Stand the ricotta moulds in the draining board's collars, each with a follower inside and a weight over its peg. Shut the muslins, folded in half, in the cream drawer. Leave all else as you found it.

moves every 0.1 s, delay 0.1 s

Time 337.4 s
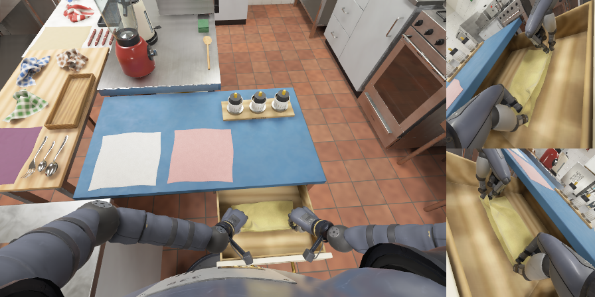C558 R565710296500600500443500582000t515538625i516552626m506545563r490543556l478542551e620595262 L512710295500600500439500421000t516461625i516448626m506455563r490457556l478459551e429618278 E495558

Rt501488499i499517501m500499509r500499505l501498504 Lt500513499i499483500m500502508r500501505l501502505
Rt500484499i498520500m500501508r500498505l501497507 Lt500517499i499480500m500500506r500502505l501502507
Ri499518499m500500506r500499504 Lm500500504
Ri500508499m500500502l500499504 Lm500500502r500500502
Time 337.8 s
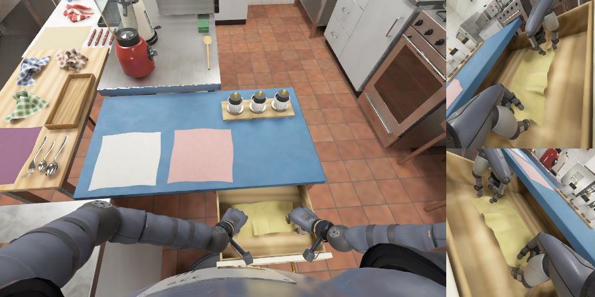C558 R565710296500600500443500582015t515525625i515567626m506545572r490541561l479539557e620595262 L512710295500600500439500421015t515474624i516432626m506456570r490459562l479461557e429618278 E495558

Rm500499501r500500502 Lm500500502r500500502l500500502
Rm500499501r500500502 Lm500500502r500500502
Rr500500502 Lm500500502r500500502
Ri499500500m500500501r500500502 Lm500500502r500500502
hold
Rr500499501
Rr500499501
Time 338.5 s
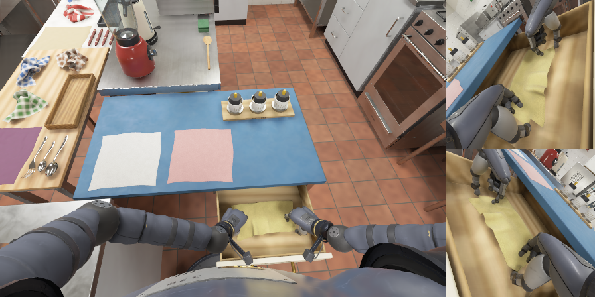C558 R565710296500600500443500582022t515521624i515572626m507543574r490540566l478539559e620595262 L512710295500600500439500421022t515479624i515428626m506457574r490459566l479461560e429618278 E495558

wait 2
R502494498 L500497499502497499500
R504488496 L500494498504493497500
R503481498 L499493496505491496500
R499476502 L499494496505490497500
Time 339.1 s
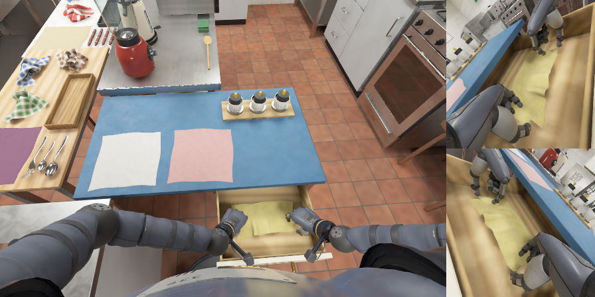C558 R566708295500600500443500582022t515521624i515572626m507543574r490540566l479539559e622593261 L513709294502600502443503418022t515479624i515428626m506457574r490459566l479461560e428619276 E495558

R496474506 L499494496506490497500
R495474508e508482509 L500495496506490497500e502507487
R495474509 L502498495505492498500
R495474509 L505500494503495499500
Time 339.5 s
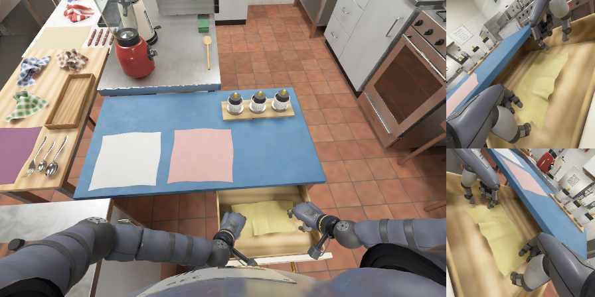C558 R565696298500600500443500582022t515521624i515572626m507543574r490540566l479539559e626583264 L512706293506599512457513411022t515479624i515428626m506457574r490459566l479461560e428623269 E495558

R494474510 L507503495
R494475511 L508506497501499500500
R494478512 L507509498
R495481512 L503510499
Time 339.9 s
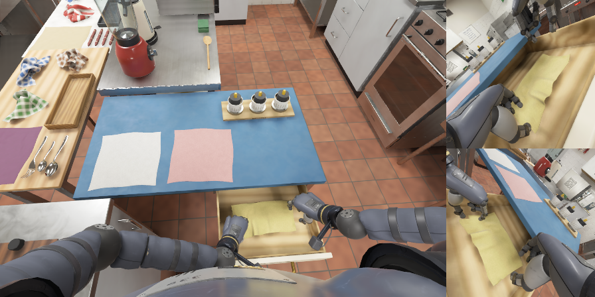C558 R562686302500600500443500582022t515521624i515572626m507543574r490540566l479539559e628578266 L515707291506599514460515410022t515479624i515428626m506457574r490459566l479461560e431624267 E495558

R495483512 L500508500
R495485510 L500506500
R496489507
R497492506
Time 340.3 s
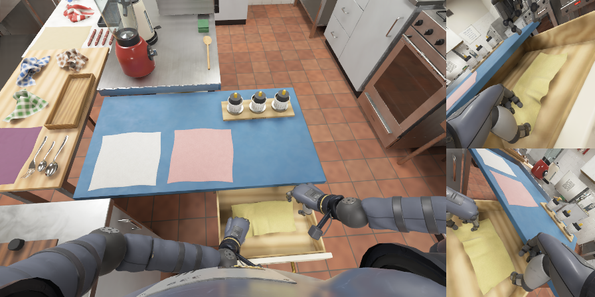C558 R560679306500600500443500582022t515521624i515572626m507543574r490540566l479539559e629574268 L516710291506599514460516410022t514479624i515428626m506457574r490459566l479461560e434625266 E495558

Lt501501501
R500499502
hold
Lt502501501
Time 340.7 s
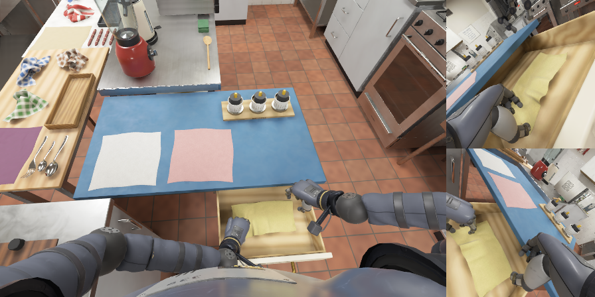C558 R560676308500600500443500582022t515521624i515572626m507543574r490540566l479539559e629573268 L516710291506599514460515409021t514478624i515428626m506457574r490459566l479461560e434625266 E495558

hold
L498504502
L497503503
L496503505t502502500
L495503505
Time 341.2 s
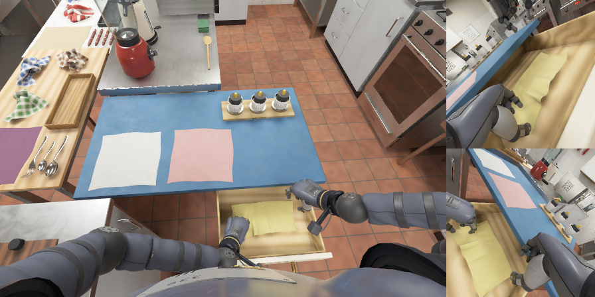C558 R560676308500600500443500582022t515521624i515572626m507543574r490540566l479539559e629573268 L516710292506599514460515409022t516479625i515428626m506457574r490459566l479461560e433625266 E495558

L495503505
L495503506t499500500
L495503506t498500500
L494503506
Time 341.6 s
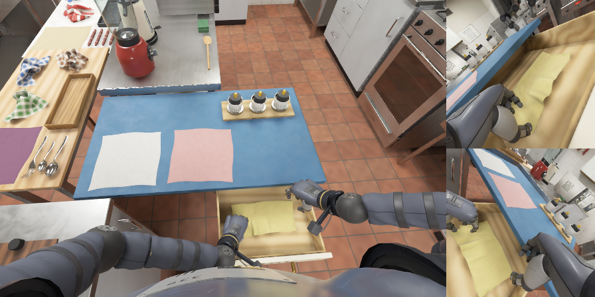C558 R560676308500600500443500582022t515521624i515572626m507543574r490540566l479539559e629573268 L515710293506599514460515409023t517480624i515428626m506457574r490459566l479461560e432624267 E495558

L494503505t497500500
L494503505t497500500
L495503506500500500500t496500500
L495502506
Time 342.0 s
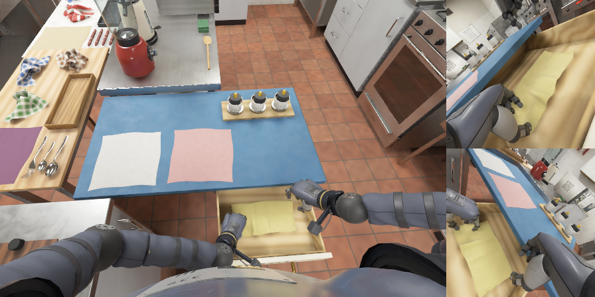C558 R560676308500600500443500582022t515521624i515572626m507543574r490540566l479539559e629573268 L513710295506599514460515409021t517478624i515428626m506457574r490459566l479461560e431624267 E495558

hold
hold
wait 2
R499497503500501500500 L498497501e498498504
R498495506 L498490501t498502501e495497506
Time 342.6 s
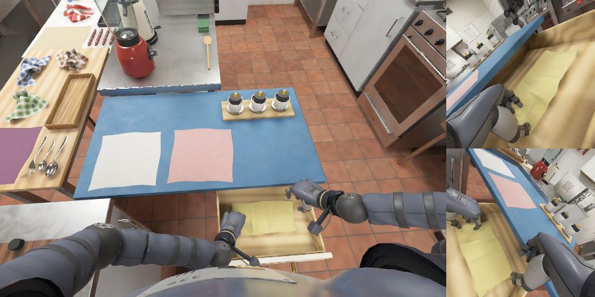C558 R560676308500600500443500582022t515521624i515572626m507543574r490540566l479539559e629573268 L513710296506599514460515409021t515478624i515428626m506457574r490459566l479461560e431624268 E495558

R497494509500501500500 L499482501t500501501e492496506
R496493510500501500500 L500477500t501500500e490495506
R495491512500502500500 L499474502499500500500e489493509
R493491513 L498472505498500501500e489492512
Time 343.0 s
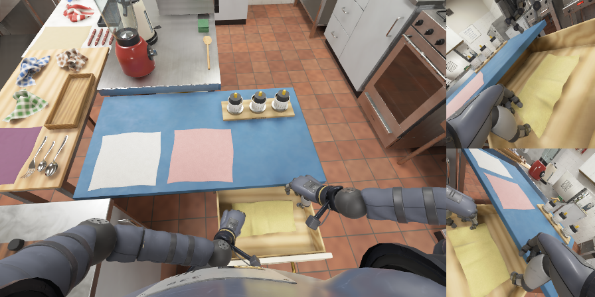C558 R559674311500600500445500583022t515521624i515572626m507543574r490540566l479539559e629572269 L512704296506599514460515409022t514479625i515428626m506457574r490459566l479461560e428622270 E495558

R490493515500502500500 L497472509497500502500t501500500e489490514
R486496516500503500500 L496473510495500502500e490489515
R484498514 L494474512495500502500e489488515
R482499512500502499500 L492474513496500502500e489487515
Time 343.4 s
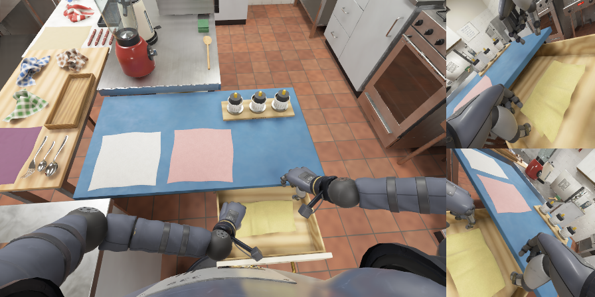C558 R553671318500600500448500585022t515521624i515572626m507543574r490540566l479539559e626574275 L511690299504600508460509409022t515479625i515428626m506457574r490459566l479461560e422617277 E495558

R481499510500502499500 L489476512497500501500e486486513
R481498510499502500500e488506518 L484478511498499501500
R480499509499502500500 L480480510498499501500
R480499508 L477482510498498501500
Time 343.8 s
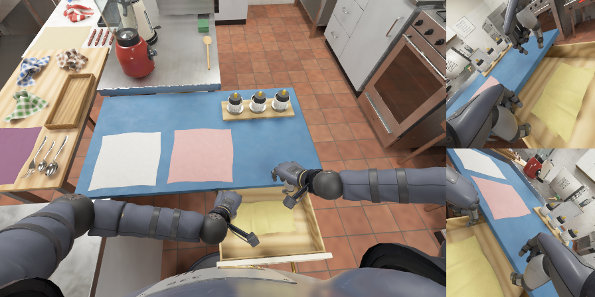C558 R547670322500600499450501587022t515521624i515572626m507543574r490540566l479539559e622576281 L506681304502600505461505408022t515479625i515428626m506457574r490459566l479461560e417612281 E495558

R479499507500502499500 L475485510
R480499508499502499500 L475486510499498500500
R479499507 L475487510499498500500e478484502
R479500508499501500500 L474489510499498501500e478483502
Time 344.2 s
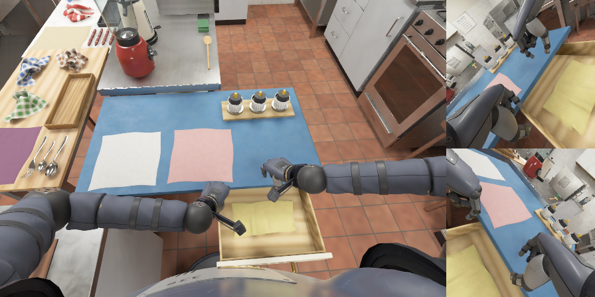C558 R538670325501600498452503588022t515521624i515572626m507543574r490540566l479539559e617580287 L496674308501600503463503407022t515479625i515428626m506457574r490459566l479461560e407607282 E495558

R479500507499502500500 L473492510498498501500e478484500
R480500507499502499500 L472494511498498501500e478485498
R480500507 L472496512498498501500e480485498
R479501507499501499500 L473499513498498501500e482486497
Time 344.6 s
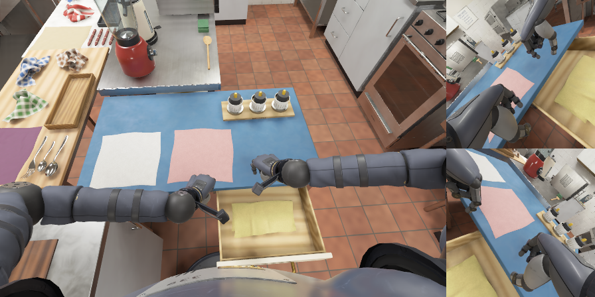C558 R529670328502600496454504589022t515521624i515572626m507543574r490540566l479539559e610583293 L485671313500600501466501406022t515479625i515428626m506457574r490459566l479461560e398600282 E495558

R479502507498501499500 L474500514497498501500e483486497
R480502507498502499500 L474500513497498501500e485485498
R480503506 L473501514497498501500
R480503505499501499500 L473502513496498501500
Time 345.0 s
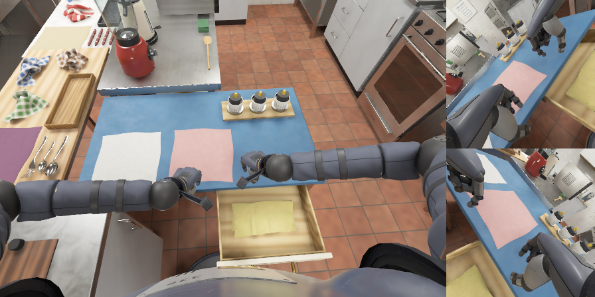C558 R520671332503600494457507590022t515521624i515572626m507543574r490540566l479539559e601587300 L472670319499600496469496405022t515479625i515428626m506457574r490459566l479461560e389592281 E495558

R481504505498501499500 L474502514496498501500
R481504506498501499500e480504512 L474502514497498501500
R483505505498501499500e481503511 L475502515497498501500
R484506504498501499500 L475503516497498501500
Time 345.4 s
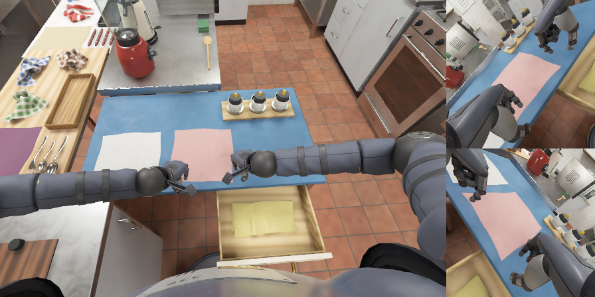C558 R513673334504600491458510590022t515521624i515572626m507543574r490540566l479539559e594589303 L462671324498600492471491405022t515479625i515428626m506457574r490459566l479461560e386588280 E495558

R487507503 L477504517
R490509502499501500500 L479505517
R495510501 L483507515499500500500
R498511501 L488511513
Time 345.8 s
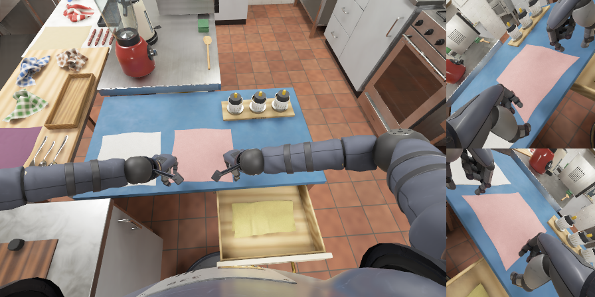C558 R507676335505599489459512590022t515521624i515572626m507543574r490540566l479539559e588591306 L452673331497599489473488404022t515479625i515428626m506457574r490459566l479461560e383584280 E495558

R500510500 L494514509e505502505
R500509500 L498516504e506505504
R500508500 L500513501
R500507500 L500512498
